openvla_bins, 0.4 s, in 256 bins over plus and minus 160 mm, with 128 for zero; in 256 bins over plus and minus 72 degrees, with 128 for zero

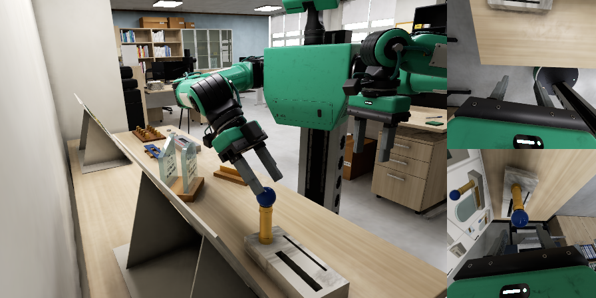R 85 63 556, 53 84 -14, 62 -27 74, 62. L 317 5 612, 3 95 30, -37 -27 89, 56. Camera 411, -4 -95 -31

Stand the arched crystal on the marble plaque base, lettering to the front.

128 118 125 128 128 128 145 128 128 128 128 128 128 130
